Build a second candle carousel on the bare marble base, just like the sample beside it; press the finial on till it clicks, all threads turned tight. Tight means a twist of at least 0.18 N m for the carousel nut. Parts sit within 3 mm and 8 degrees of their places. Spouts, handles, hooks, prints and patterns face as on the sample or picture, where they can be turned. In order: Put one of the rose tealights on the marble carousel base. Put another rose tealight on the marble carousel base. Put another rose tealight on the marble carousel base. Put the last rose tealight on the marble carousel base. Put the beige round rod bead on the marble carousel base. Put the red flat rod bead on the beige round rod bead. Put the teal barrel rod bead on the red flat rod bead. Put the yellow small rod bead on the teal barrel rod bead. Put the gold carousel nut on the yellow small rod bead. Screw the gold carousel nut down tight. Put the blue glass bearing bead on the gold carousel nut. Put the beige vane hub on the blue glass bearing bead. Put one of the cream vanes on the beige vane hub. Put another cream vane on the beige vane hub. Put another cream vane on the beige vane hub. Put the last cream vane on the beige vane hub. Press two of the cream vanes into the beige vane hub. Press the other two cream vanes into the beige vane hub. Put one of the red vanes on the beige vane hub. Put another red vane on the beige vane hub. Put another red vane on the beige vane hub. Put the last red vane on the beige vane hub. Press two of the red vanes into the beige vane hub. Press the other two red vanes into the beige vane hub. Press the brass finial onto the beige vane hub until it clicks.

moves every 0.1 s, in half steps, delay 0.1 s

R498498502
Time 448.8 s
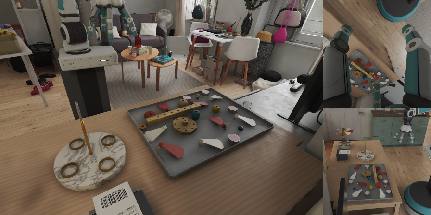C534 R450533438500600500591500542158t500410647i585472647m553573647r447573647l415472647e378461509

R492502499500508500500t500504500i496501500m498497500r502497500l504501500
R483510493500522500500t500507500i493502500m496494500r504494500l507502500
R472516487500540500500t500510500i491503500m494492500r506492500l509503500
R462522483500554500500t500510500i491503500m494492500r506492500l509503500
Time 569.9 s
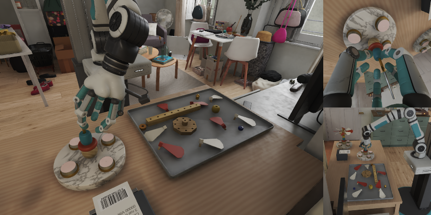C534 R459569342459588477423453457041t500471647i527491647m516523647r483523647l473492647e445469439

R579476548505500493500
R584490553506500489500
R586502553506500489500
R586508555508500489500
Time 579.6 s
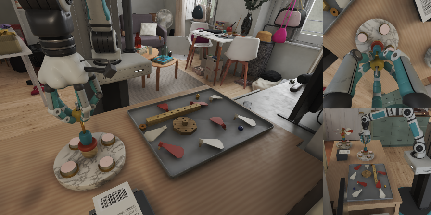C534 R449563336500600500412500452028t500478646i520493647m513518646r487518647l479493646e434471433

R498544502
R500546502
R500530502
R500508502
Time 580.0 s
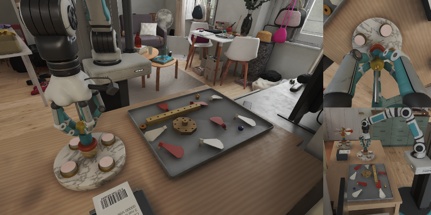C534 R449573336500600500412500452028t500478646i520493647m513518646r487518647l479493646e435473429

hold
hold
Rt500507497i491503496m495493497r505492496l508502497
Rt500502499i497501499m498497499r502497499l503501499
Rt500499500i501500500m500500499r500501500l499500500
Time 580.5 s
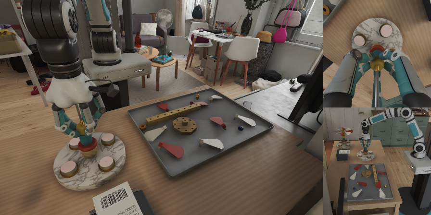C534 R449573336500600500412500452029t500478647i521493647m513518647r487518647l479493646e435473430

Rm500500499
Rt500499500m501501500r500501500
Ri501500500m501501500r499501500l499500500
Rt500497500i503499500m502502500r498502500l497499500
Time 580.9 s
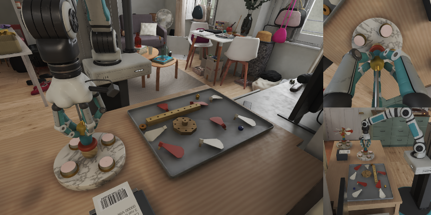C534 R449573336500600500412500452032t500476647i522492647m515519647r486520647l477493646e435473430

Ri504499499m502502499r498503499
Rt500497500m501502500
Rr499501500
R498494502
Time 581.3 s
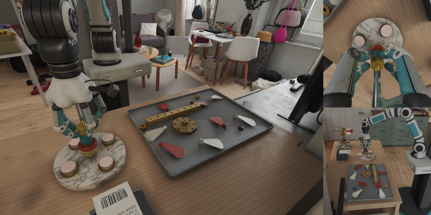C534 R449573336500600500412500452038t500473647i525491646m516521646r484522646l475492646e435473430

R498472502
R498444502
R500416502
R500402502500496500500
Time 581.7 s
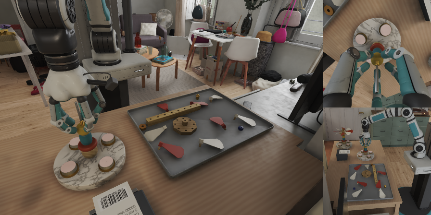C534 R449567336500600500412500452039t500473647i526491646m516522647r484522647l474492647e434471432

R503408505500482500500
R509428510500466500500
R521452522500450500500
R532476536500436500500
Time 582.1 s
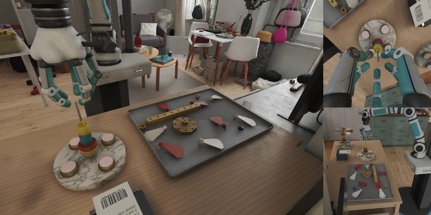C534 R451547338500600500423500437039t500473647i526491646m516522647r484522647l474492647e434468438

R539498543500428500500
R541514543500426500500
R539524543502424500500
R536530541500424500500
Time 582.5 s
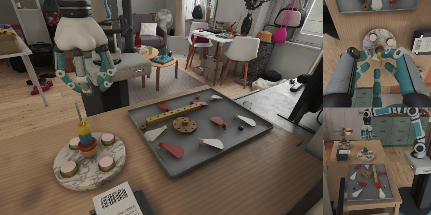C534 R460548347500600500467500405039t500473647i526491646m516522647r484522647l474492647e436466445

R534536538500426500500
R532538538500426500500
R530542536500426498500
R529542533500424498500
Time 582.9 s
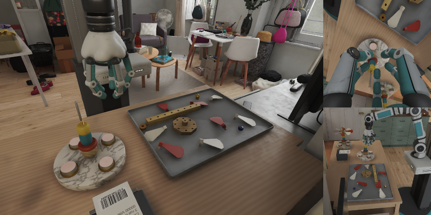C534 R467555354500600500517500402039t500473647i526491646m516522647r484522647l474492647e436465448

R529544533500424500500
R529544533500426500500
R527546531502426500500
R525546531500426500500
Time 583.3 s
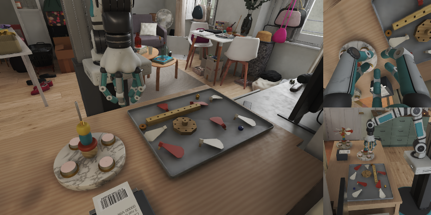C534 R474565361500600500568500427039t500473647i526491646m516522647r484522647l474492647e438465449

R526548529500424500500
R526548529500424500500
R524550526500426498500
R522552526500426498500
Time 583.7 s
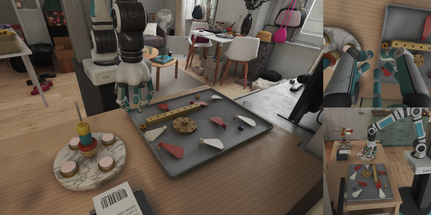C534 R480576367499600500597501476039t500473647i526491646m516522647r484522647l474492647e440465448

R520552524500426500500
R517550519500430500500
R510542512500444498500
R503532507500460498500
